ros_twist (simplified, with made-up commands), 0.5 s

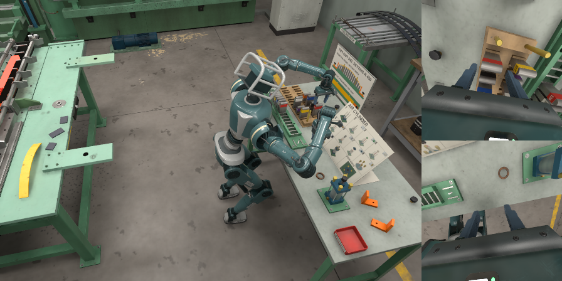R 290 -322 1091, -1 0 -100, 0 -100 0, 54. L 557 94 988, 0 1 -100, -100 0 0, 64. Base. Camera -487 -1217 2229, 14 67 -73, 98 -22 -1

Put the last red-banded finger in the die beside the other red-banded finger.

right_twist: {linear: {x: 0.000, y: 0.000, z: 0.000}, angular: {x: 0.00, y: 0.00, z: 0.00}}
right_gripper: {position: 0.054}
left_twist: {linear: {x: 0.001, y: -0.001, z: -0.089}, angular: {x: 0.00, y: -0.02, z: -0.02}}
left_gripper: {position: 0.064}
cmd_vel: {linear: {x: 0.000, y: 0.000}, angular: {z: 0.000}}
